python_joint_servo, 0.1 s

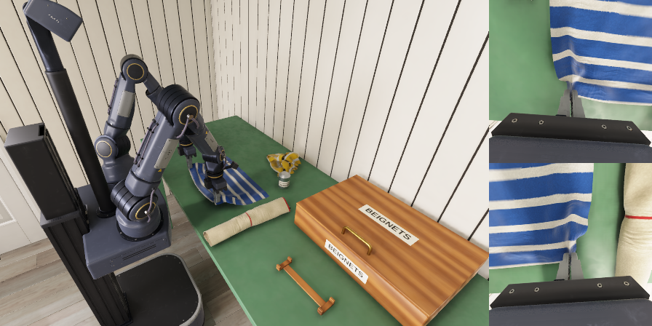R joints -17 31 -5 122 -30 35 39, 372 -139 54, 0 0 -100, 0 -100 0, 3. L joints -40 35 -38 123 2 30 5, 371 165 53, 0 0 -100, 0 -100 0, 3. Torso joints 493. Base. Camera 22 -934 794, 44 71 -55, 85 -53 -1
right.servo_j([-0.293, 0.548, -0.085, 2.123, -0.526, 0.614, 0.672])
right.gripper.move(0.003)
left.servo_j([-0.690, 0.613, -0.660, 2.143, 0.027, 0.530, 0.095])
left.gripper.move(0.003)
torso.move(0.493)
base.move(0.000, 0.000, 0.000)

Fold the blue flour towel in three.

right.servo_j([-0.289, 0.512, -0.065, 2.065, -0.499, 0.694, 0.636])
left.servo_j([-0.722, 0.578, -0.685, 2.085, 0.006, 0.614, 0.111])
